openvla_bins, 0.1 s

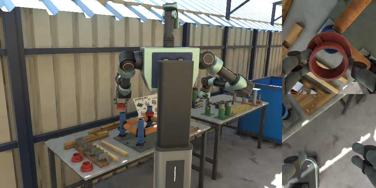R 489 103 1882, -5 87 49, 99 -3 14, 73, tips 0 -46 145, 12 45 147, -12 45 147. L -166 87 1977, -1 97 22, 98 6 -20, 49, tips 0 34 145, 12 -33 147, -12 -32 146. Base. Camera 827, 1 -98 -22

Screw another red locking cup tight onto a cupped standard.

128 128 128 128 128 128 148 128 128 128 128 128 128 128 128 128 129 138 131 128 129 128 70 128 128 128 128 128 128 128 128 128 128 128 128
